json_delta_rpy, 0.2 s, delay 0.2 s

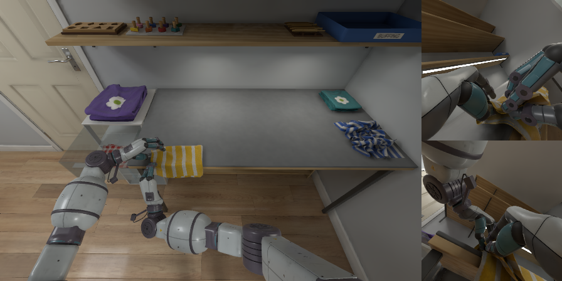R 586 274 827, 100 7 -7, 7 0 100, 0, tips 22 47 154, 30 62 155, 9 60 154. L 665 253 840, 38 -65 -66, -36 56 -75, 15, tips 22 -41 153, 30 -78 155, 6 -76 155. Base. Head 0 49. Camera 163 0 1493, 66 0 -75, 0 -100 0

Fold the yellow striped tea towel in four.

{"left": {"position": {"x": -2.3, "y": 15.9, "z": -0.3}, "grip": 0.15}}
